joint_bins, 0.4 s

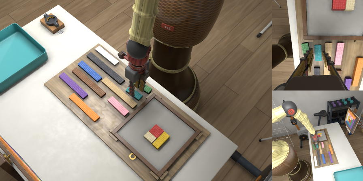R joints 1 31 43 92 0 14 -76, 520 -5 54, 1 0 -100, 97 -26 0, 35. Torso joints 376. Base. Camera 1104 232 1093, -48 -19 -86, -42 90 3

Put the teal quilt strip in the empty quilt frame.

128 132 129 125 128 125 128 67 128 128 128 128
